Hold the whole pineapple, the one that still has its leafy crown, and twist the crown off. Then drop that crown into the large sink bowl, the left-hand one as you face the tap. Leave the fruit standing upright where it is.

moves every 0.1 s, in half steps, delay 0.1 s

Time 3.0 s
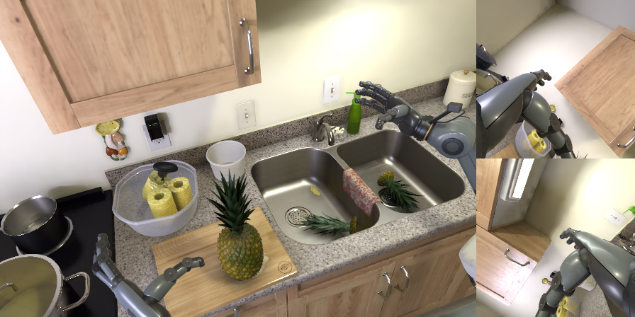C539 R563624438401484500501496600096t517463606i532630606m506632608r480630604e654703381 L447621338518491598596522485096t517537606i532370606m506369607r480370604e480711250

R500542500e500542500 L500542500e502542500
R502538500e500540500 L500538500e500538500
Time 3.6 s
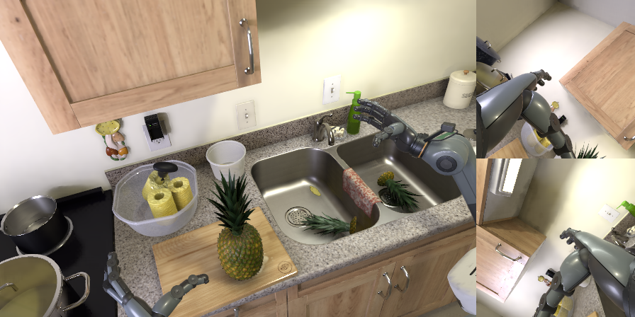C539 R564638438401484500501496600096t517463606i532630606m506632608r480630604e654718381 L447635339518491598596522485096t517537606i532370606m506369607r480370604e480726250

R500510500
hold
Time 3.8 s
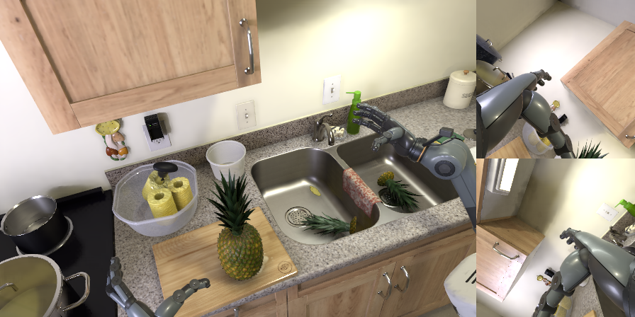C539 R563640438401484500501496600096t517463606i532630606m506632608r480630604e654720381 L447637339518491598596523485096t517537606i532370606m506369607r480370604e479727250

L502500498
hold
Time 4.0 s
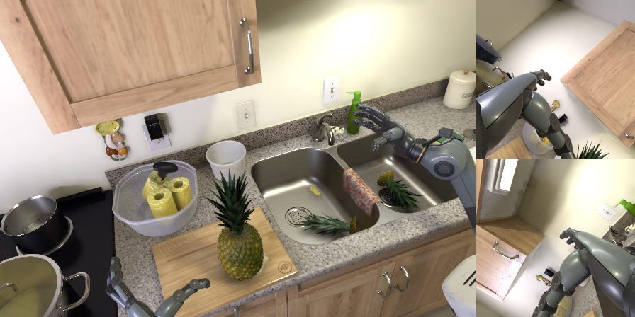C539 R563640438401484500501496600096t517463606i532630606m506632608r480630604e654720381 L447637339518491598596523485096t517537606i532370606m506369607r480370604e478727249

hold
R487506487500502498500t500502501i500498502m500497502r500498502 L495504516
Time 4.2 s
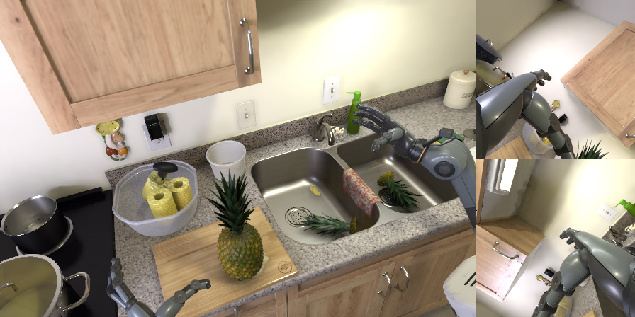C539 R564640438401484500501496600096t517463606i532630606m506632608r480630604e654720381 L447637338518491598596523485096t517537606i532370606m506369607r480370604e478728249

R474512474t500506506i499493507m500491507r501493507 L491506531
R463518460498504496500t500511509i499489509m500489509r501489509 L490514543
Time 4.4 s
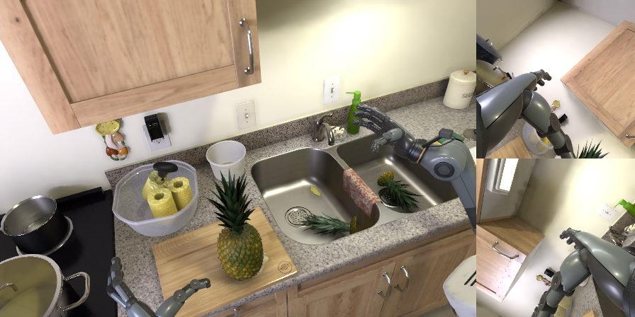C539 R562641436401485501502495600096t517464607i532629607m506630609r480629605e654721381 L447638341518491598596522485096t517537606i532370606m506369607r480370604e477727250

R454522452497506494500i500497502m500498501r501495505 L493526550498502500500
R445524443497508492500t500501501i500498502m500499501r500499501e477508506 L497538554490508501500
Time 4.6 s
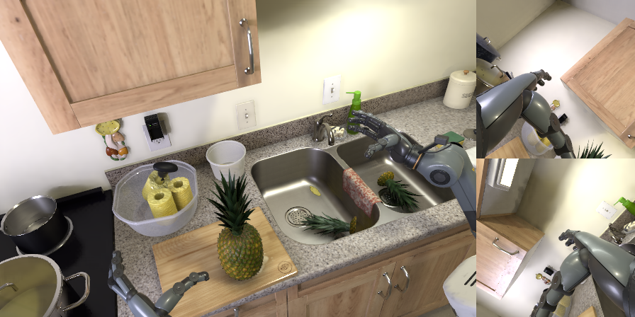C539 R557644431401486503503496600096t517470613i531622613m506623615r480622611e653721381 L446640346518491598596522484096t517537606i532370606m506369607r480370604e476727251

R440526436497510490500t500502502i500497502m500497502r500498502e465508511 L501550552482514500500
R436528432497510490500t500509505i500493504m500494503e461502514 L504556547480516500500
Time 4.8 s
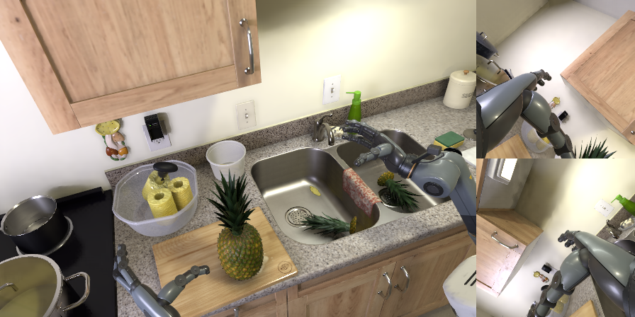C539 R551646425401490506506497600096t517472614i531623612m506624613r480623611e649722382 L446644352522496597595522479096t517537606i532370606m506369607r480370604e475726252

R436528432497510490500t500498499i500497502m500498501r500497502e456498516 L506556541478516500500
R436528434497510490500t500501501e448494519 L509556537478516500500
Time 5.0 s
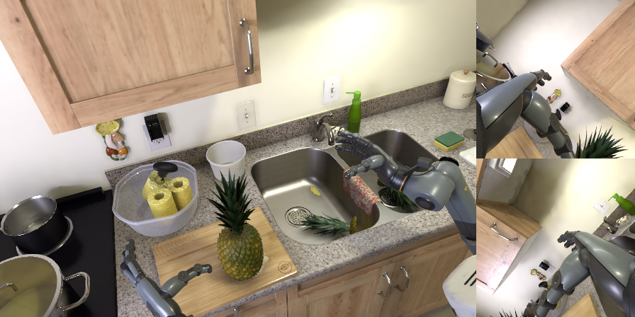C539 R544650417401493510510498599096t517476617i530618615m506620616r481620613e644722384 L446651357528504596594520472096t517537606i532370606m506369607r480370604e474725251

R436528436497510490500t500509504i500494503m500497502e440490521 L513554533478518502500
R433530438497510488500t500498499i500500501m500499501e434486522 L513554529478518502500
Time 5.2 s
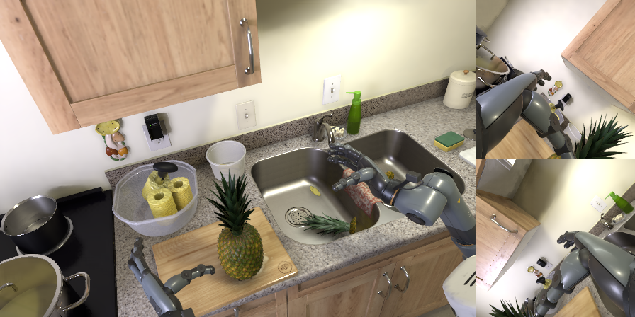C539 R539652412401496513513499599096t517474615i530619615m506621615r481620613e641722385 L447656360532510594592518466096t517537606i532370606m506369607r480370604e474724251

R430530435497510488500t500501500i500498501e458436542 L513554529478516500500
R429532437497510488500t500512504i500493503m500496501e486362565 L514554527478516500500
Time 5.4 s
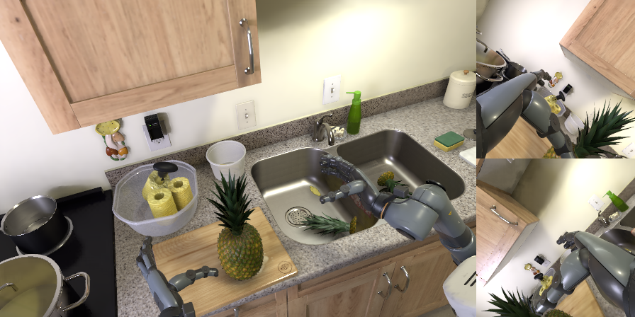C539 R529657403402502518518500598096t517478618i530616617m506619617r481620613e632715390 L449664364540520589589514457096t517537606i532370606m506369607r480370604e472723252

R433534444497510488500t500498499i500502499m500501500e480332560 L518552528478518502500
R438534454497510490500e455352536 L520554528478516500500
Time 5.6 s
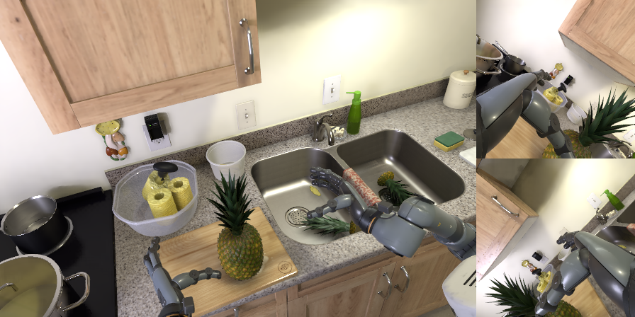C539 R521660396403506522522499598096t517482619i530613618m506617617r481620613e630697397 L451670367546527585586510450096t517537606i532370606m506369607r480370604e471721252

R437532460497510492500e432388516 L520552528480516500500
R441530466497508492500e429420506 L518548526484514501500
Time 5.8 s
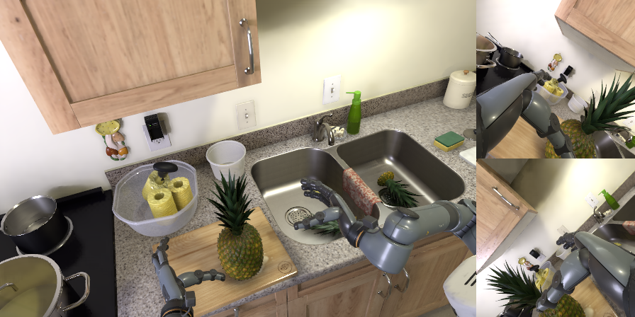C539 R515664392404509525526500597096t516477617i530618617m506619617r481620613e623684399 L453676370551534579583506444096t517537606i532370606m506369607r480370604e469720253

R448528475497504492500e438444496 L518540524486510501500
R459524486499502494500e456460494 L516532520490508501500
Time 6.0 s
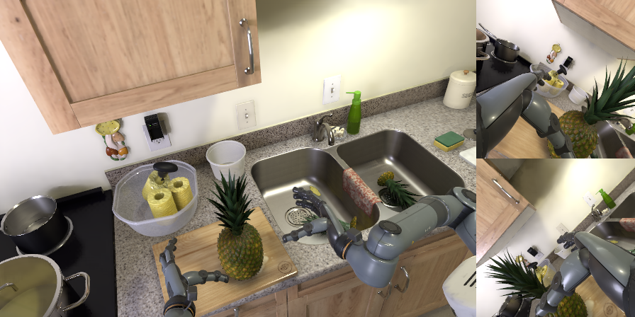C539 R508667388405511528528500596096t516475616i530619616m506620617r481620613e616678399 L455682373555538574580503440096t517537606i532370606m506369607r480370604e468718254

R470520495498502496500e467474493 L514522517492506501500
R482510500e482488496 L509512511
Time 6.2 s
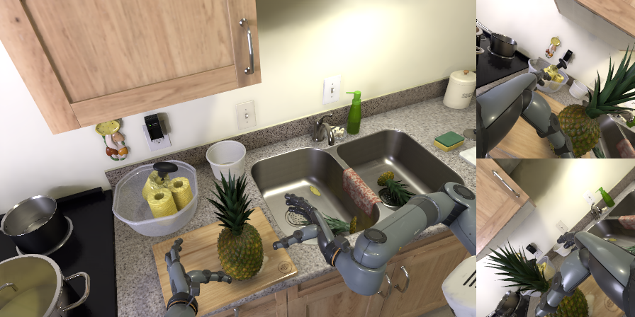C539 R504670387405513529529500596096t516475616i530619616m506620617r481620613e612675398 L457685375557541571578501438096t517537606i532370606m506369607r480370604e467718255

hold
hold
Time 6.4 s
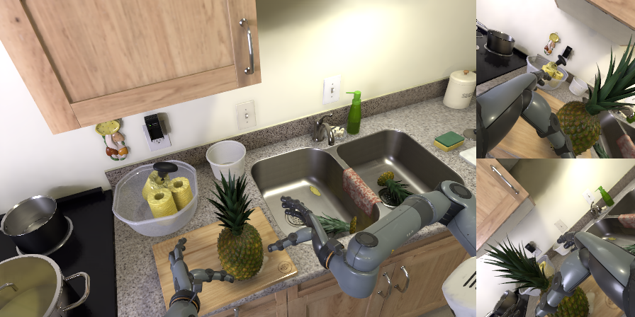C539 R502671387405514529530500596096t516475616i530619616m506620617r481620613e611674398 L457686376557542571578500437096t517537606i532370606m506369607r480370604e467717255

hold
hold
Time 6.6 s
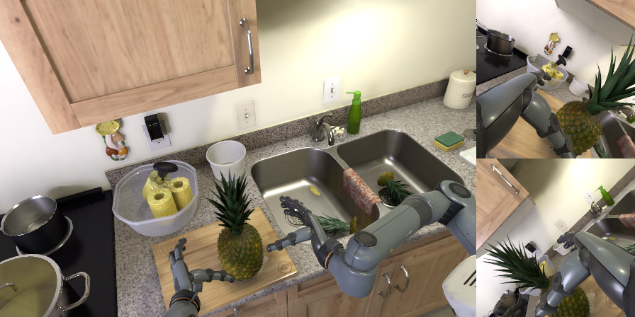C539 R502671387405514529529500596096t516475616i530619616m506620617r481620613e611675398 L458686376557542571578500437096t517537606i532370606m506369607r480370604e467718254

hold
R481500506 L515504513
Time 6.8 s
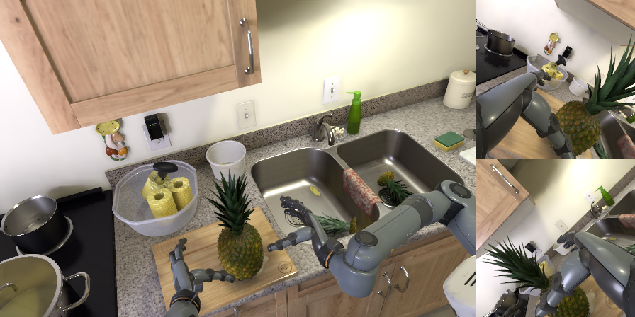C539 R502671387405514529529500596096t516475616i530619616m506620617r481620613e611675398 L457686376557542571578500437096t517537606i532370606m506369607r480370604e467718254

R463500515e476486494 L533510531
R446502521e469478491 L542518544
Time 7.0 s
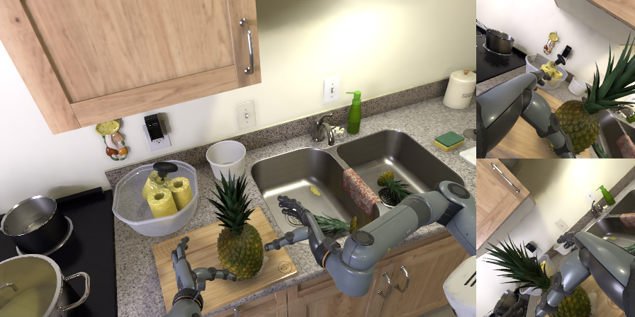C539 R498671389405514529529500596096t516474616i530619616m506620617r481620613e609673397 L461687379557542571578500437096t517537606i532370606m506369607r480370604e466717256

R438504522e457476486 L546524550
R436506520e455478484 L546524550
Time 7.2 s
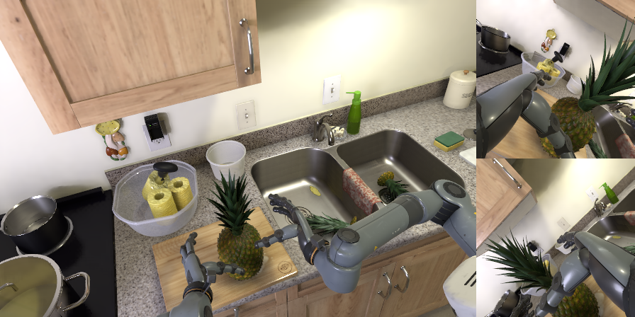C539 R491671391405514529530500596096t516474616i530619616m506620617r481620613e604671396 L466690385557542570578500437096t517537606i532370606m506369607r480370604e464715258

R442506519e461482484 L542524546
R452506516e465484485 L537522540
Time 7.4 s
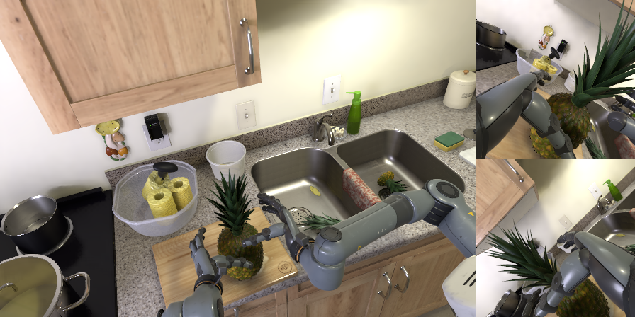C539 R484672394405514529529500596096t516474616i530619616m506620617r481620613e600669394 L470693390557542571578500437096t517537606i532370606m506369607r480370604e462714261

R461506512t500502500i499496503m500497502r500497502e469482485 L529518533
R469504507t501504501i499495503m500495503r501495503e479480488 L522514524
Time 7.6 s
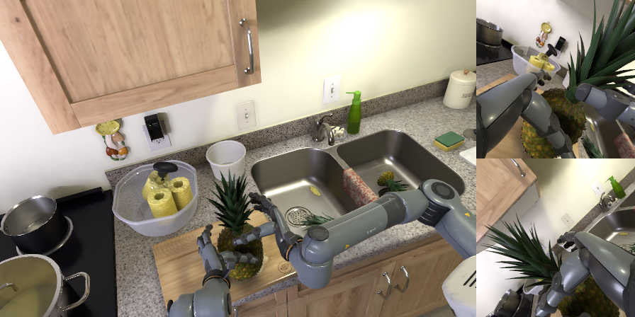C539 R480673395405514529529500596096t516475616i530618616m506619617r481619614e597667392 L474695394557542571578500437096t517537606i532370606m506369607r480370604e460713264

R479502506m500495503e485484491 L515510515
R490500501t500504501i500495502m500499500r500497502e494490495 L507504509
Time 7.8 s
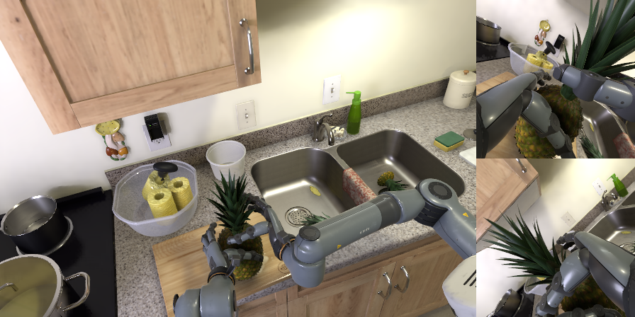C539 R477673396405514529529500596096t517478617i530614619m506616619r481615616e595665391 L475696396557542571578500437096t517537606i532370606m506369607r480370604e460713265

Rt500513505i499491504m500497501
Rt500503501i500498501m500499500
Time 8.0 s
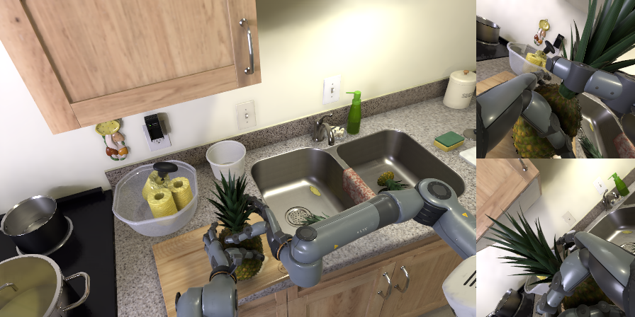C539 R477673396405514529529500596096t517481618i530611620m506615619r481615617e595664391 L476697396557542571578500437096t517537606i532370606m506369607r480370604e460713265

Rt500510503i500495501m500497501r501495503 L500500500500502500500i500502503m500503503r500503503
R500500502t500498500i500499501m500498502 Li499505505m500505505r501505504
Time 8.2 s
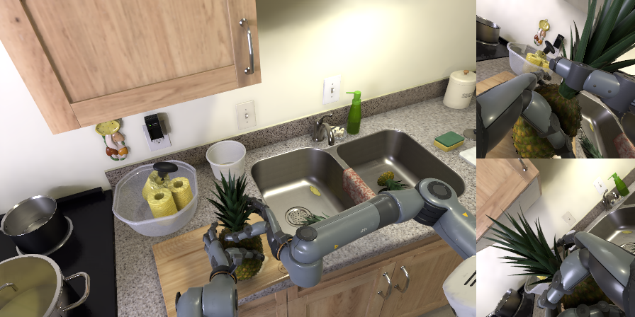C539 R477673396405514529529500596096t517485619i529609621m506614620r481614617e595664391 L476697396557542570578500437096t517537606i532371607m506369608r480370605e460713265

Rt500499501m500497503 L500500500500500500500r501505504
Rt500498501i500501501r500495502 Li499507505m500505504r501505504
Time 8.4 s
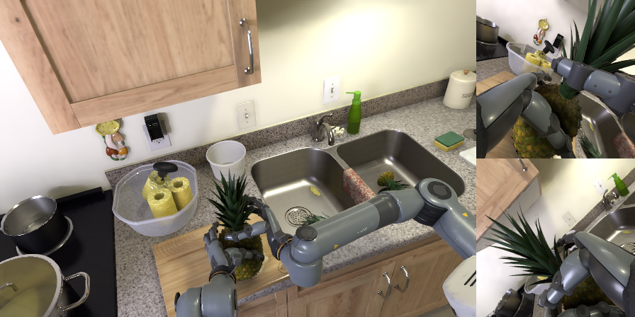C539 R477673396405514529529500596096t517485620i529608622m506612621r482610619e595664391 L476697396557542570578500437096t517537606i531374610m506373611r480374608e460713265

Rt500502502i500497502m500496503 Li499507505m500506504r501505504
Rt500505502i500496502m500495502r500496501 Lm500506504r500504504
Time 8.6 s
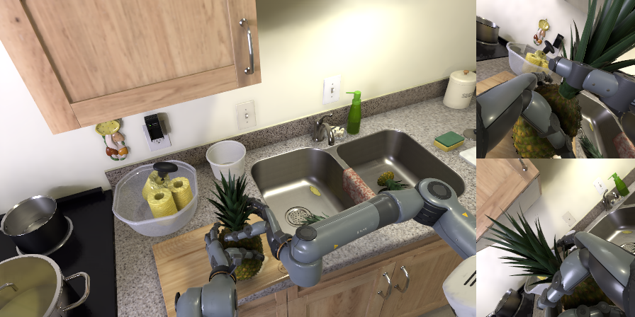C539 R477673396405514529529500596096t517485621i529608622m506611623r482607620e595664391 L476697396557542570578500437096t517537606i531378613m506376613r480376610e460713265

Rt500506502i499495502m500495502r500496501 Li499505504m500505504r501505504
Ri500496502m500495501r501494500 Li499505504m500505504r501505504
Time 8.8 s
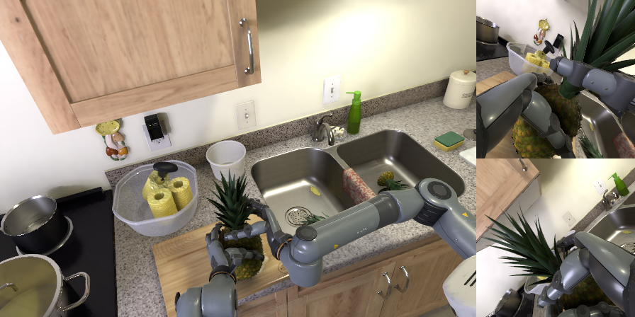C539 R477673396405514529529500596096t517487622i529606624m506608624r482606621e595664391 L476697396557542570578500437096t517537606i531381615m506379615r480378612e460713265

Ri500496501m500496500r501494500 Li499505504m500505504r501506504
Rt500497499i500495500m500495500r500495500 Li499506504m500505504r501506504
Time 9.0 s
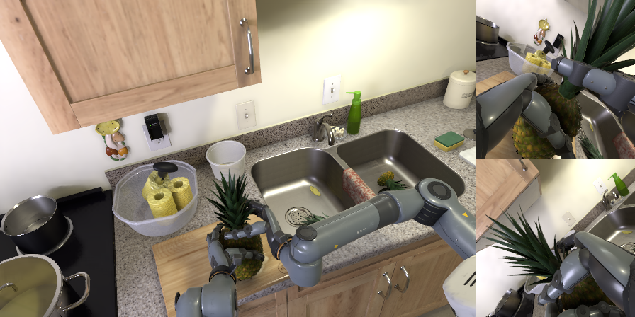C539 R477673396405514529529500596096t517490623i529602625m506605625r483601621e595664391 L476697396557542570578500437096t517537606i530384618m506382618r481383615e460713265

Ri500502500m500495500r501494500 Li499507504m500505503r501506503
Rm500495500r501494500 Li499508504m500506503r501506503
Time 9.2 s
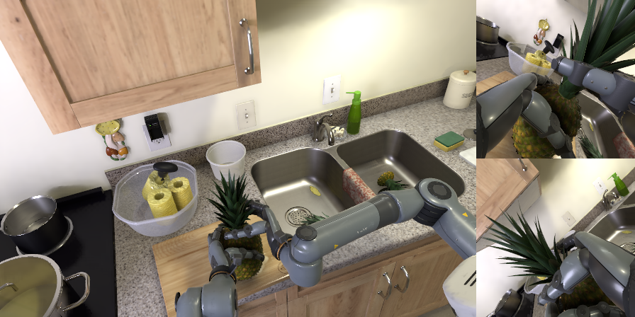C539 R477673396405514529529500596096t517487622i528599625m506602624r483598621e595665391 L476697396557542570578500437096t517537606i530387620m506385621r481386617e460713265

Rm500495500r501494500 Li500503501m500506503r500501500
Rm500495500r501494500 Lm500505503
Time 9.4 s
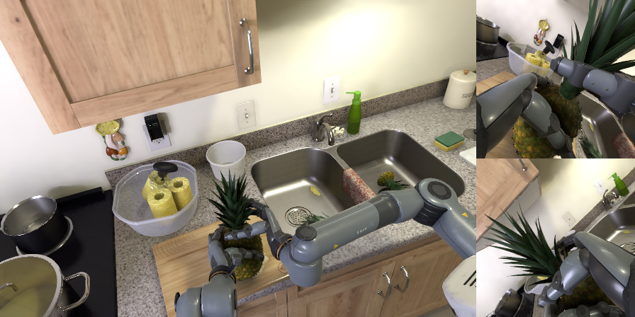C539 R477673396405514529529500596096t517486622i529603624m506599624r483594621e595664391 L475697396557542571578500437096t517537606i530390622m506388622r481388618e460713265

Rm500495500r501494500 Lt500496503i500506502m500502500r500501500
Rm500495500r501494500 Lt499484510i499514504m500506500r500502501
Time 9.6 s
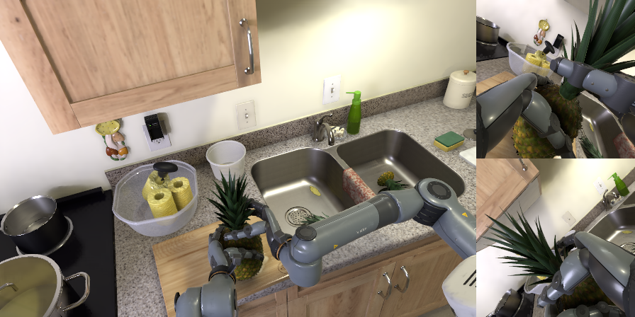C539 R477673396405514529529500596096t517486622i529603624m506596624r483591621e595665391 L475697396557542570578500437096t517537606i529390621m506388623r481387617e460713265

Rm500495500r501495500 Lt499472515i498523506m500512501r500504502
Rm500495500r500495500 Lt499469514i498525506m500514502r500506502
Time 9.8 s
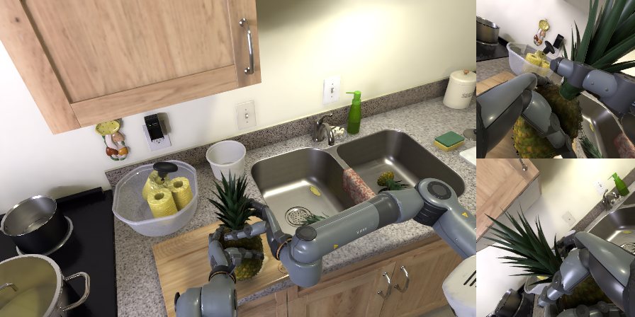C539 R477673396405514529529500596095t517486622i529604624m506593624r484587621e594664391 L475696396557542571578500437096t516525616i529396623m506391623r482388618e460713265

Rm500495500r500495500 Lt499474509i498531503m500522502
Rm500495500r500495500 Lt500466509i498531502m500523502r500504501
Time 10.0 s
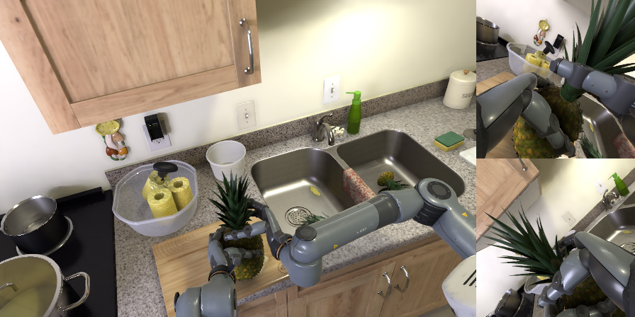C539 R477673396405514529529500596094t517486621i529604624m506590624r484584621e594664391 L475696396557542571578500437096t516523617i529399625m506394624r482391619e460713265

Rm500495500r500495500 Lt500466509i498529501m500521501
Rm500495500r500495500 Lt500467509i498527502r501512503
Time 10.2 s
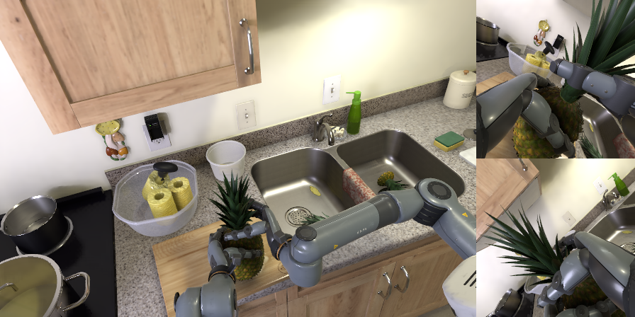C539 R477673396405514529529500596092t517486621i529604624m506587624r484581621e594664391 L475696396557542571578500437096t516522618i528400624m506394624r482392619e459713265

Rm500495500r500495500 Li498528502m500521501r500503501
Rm500495500r500495500 Lt499470508i498529502m500522501r500507502
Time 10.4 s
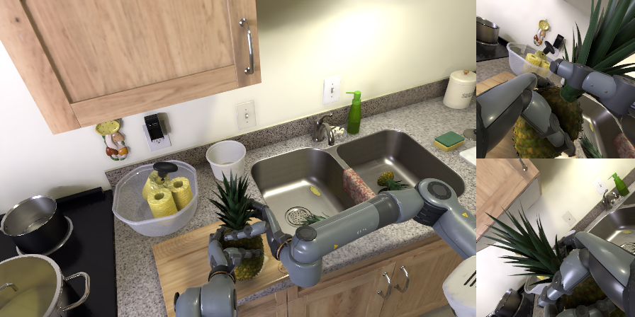C539 R477673396405514529529500596091t517486621i529604624m506584624r485578621e594664391 L475696396557542570578500437096t517522618i529399624m506394624r482392619e459713265

Rm500495500r500495500 Li498529502r501512503
Rm500495500r500495500 Lt498471508i498529502r500504502
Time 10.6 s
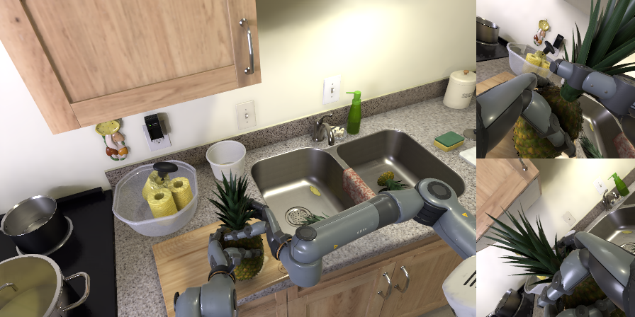C539 R477673396405514529529500596090t517486621i529604624m506581625r485575621e594665391 L475696396557542570578500437096t517523618i529399624m506394624r482392619e459713265

Rm500495500r500495500 Lt498471508i498529502r500512503
Rt500515504i499489503m500496499r499512500
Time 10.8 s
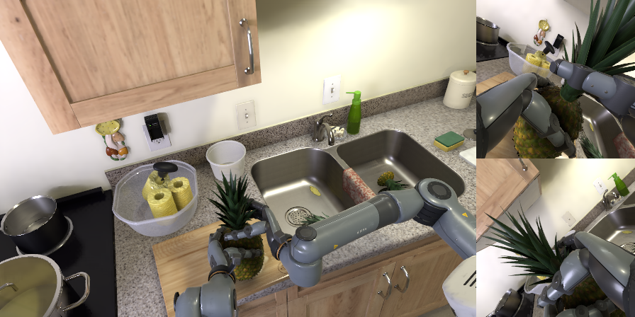C539 R477673396405514529529500596089t517486621i529604624m506579625r485572621e595665391 L475696396557543570578500437096t517523618i529399624m506394624r482392620e459713265

Rt500533505i498480504m500492498r499513500 Lt498473508i498529502r500506502
Rt501546503i498472503m500488497 Li498529502r500511503
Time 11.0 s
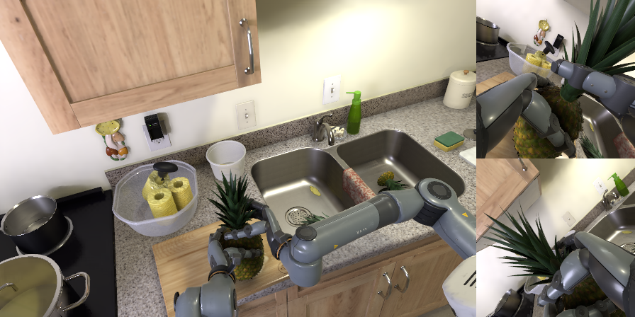C539 R477673396405514529529500596075t518496624i528596626m506578624r484581621e595664391 L475696396557543570578500437096t517523618i529400624m506394624r482392620e459712265

Rt500539499 Lt497474508i498529502r500511503
Rt500536499i498474499m500483496r500498500 Li499529502r500511503
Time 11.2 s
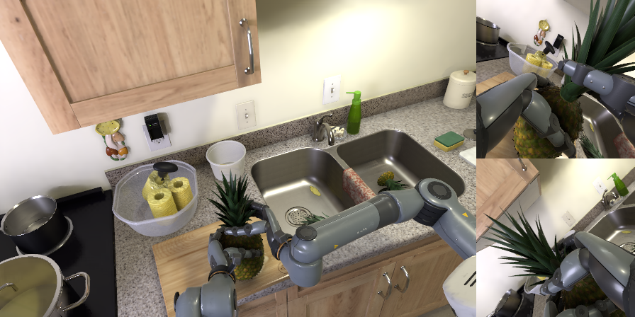C539 R477673396405514529530501596064t518505626i528593626m506578624r484585621e594665391 L475696396557543570578500437096t517524617i528400624m506394624r482393620e459712265

Ri498475498m500482495r500496500 Li499529502r500511503
R500500502502492500500t500531499m500481495 Lt498472509i499528502r500510503
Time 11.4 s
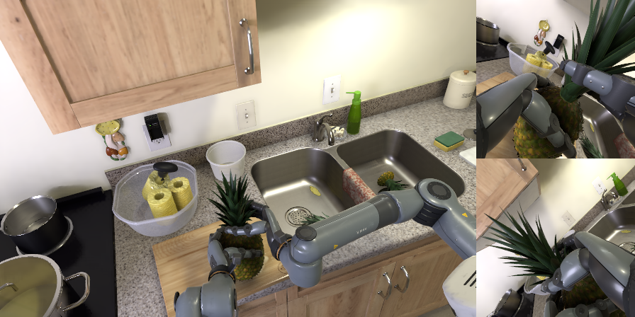C539 R477673396405514529530501595061t518506626i527589626m506578625r484583621e594665391 L475696396557543571578500437096t516526616i528400624m506395624r482393620e459712266

R502498504502484500500i499480499e527486509 Lt498472509i499528502r500510503
R501498506502476500500t500533498i499483500r500499500e537474509 Li499528502r500510503
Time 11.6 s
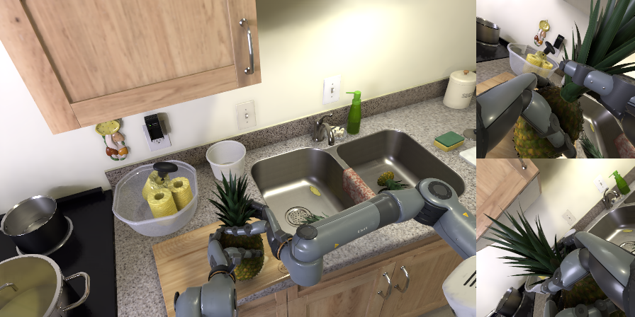C539 R477673396404514525526501597061t518505626i527588625m506578624r484581621e596664392 L475696396556543571578500438096t517525617i528400624m506395624r482393621e459712266

R501498506502468500500 Li499528502r500510503
R501498508502464500500 Lt496473508i499529502m500522501r500510503
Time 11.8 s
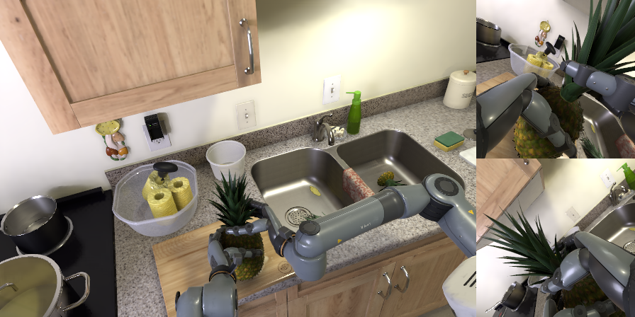C539 R477673396402514516516501599061t519506626i527588625m506578624r484581621e601662393 L475696396555543571579501439096t518524617i528400624m506394624r482393621e459712265

R501498508502460500500 Li499529502r500510503
R501498510502458500500 Li499529502r500510503
